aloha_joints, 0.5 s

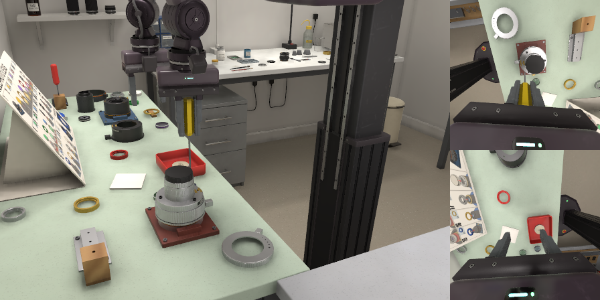R joints 88 49 -115 114 -66 -12 64, 386 -200 181, 1 0 -100, -100 1 -1, 62. L joints 85 28 -108 111 -72 -12 70, 374 77 194, 0 0 -100, 98 -21 0, 20. Torso joints 917. Base. Camera 611 774 471, -38 -84 -40, -91 41 1
[1.479, 0.488, -1.884, 1.929, -1.261, -0.201, 1.216, 0.18, 1.533, 0.857, -2.002, 1.997, -1.155, -0.217, 1.109, 0.57, 0.917, 0.000, 0.000, 0.000]

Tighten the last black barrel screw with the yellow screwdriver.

[1.460, 0.464, -1.855, 1.879, -1.281, -0.195, 2.351, 0.00, 1.531, 0.857, -2.002, 1.996, -1.153, -0.218, 1.109, 0.57, 0.918, 0.000, 0.000, 0.000]
